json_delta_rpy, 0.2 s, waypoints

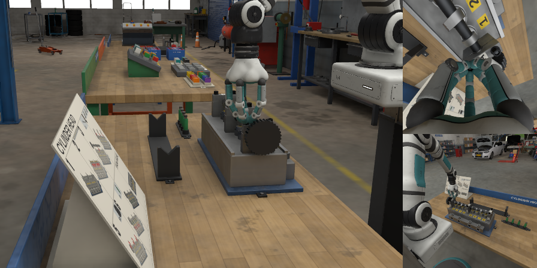R 514 181 192, -2 7 -100, 0 100 7, 8, tips 0 -12 147, 12 -5 146, 7 11 147, -7 9 146, -11 -4 146. Base. Camera 825 1316 466, -16 -95 -26, -99 17 1

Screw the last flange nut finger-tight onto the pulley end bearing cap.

{"arm": {"position": {"x": -0.3, "y": 0.8, "z": 0.0}, "rotation": {"roll": -1.1, "pitch": 1.9, "yaw": -26.5}, "grip": 0.00, "thumb": {"thumb_x": 0.0, "thumb_y": 13.3, "thumb_z": -7.9}, "index": {"index_x": -16.9, "index_y": 7.6, "index_z": -11.7}, "middle": {"middle_x": -11.9, "middle_y": -16.8, "middle_z": -12.2}, "ring": {"ring_x": 10.7, "ring_y": -14.2, "ring_z": -11.2}, "little": {"little_x": 16.5, "little_y": 4.9, "little_z": -10.8}}, "base": {"forward": -0.1, "left": 0.1, "turn_left": 0.0}}
